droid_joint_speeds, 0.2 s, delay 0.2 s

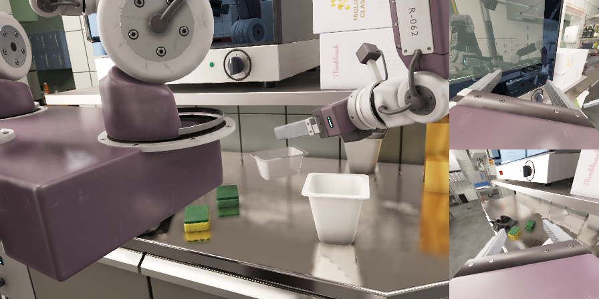R joints 42 55 113 70 76 4, 418 -190 306, 41 86 -30, 91 -39 12, 94. L joints 28 2 143 116 68 17, 481 168 568, 88 -46 -7, -47 -85 -26, 110. Torso joints 891. Camera -227 -468 469, 78 56 -28, 56 -82 -8

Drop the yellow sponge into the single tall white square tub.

[-0.75, 0.12, 0.19, 0.89, -0.50, -0.02, 0.15, 0.00, 0.00, 0.00, 0.00, 0.00, 0.00, 0.00, 0.000]
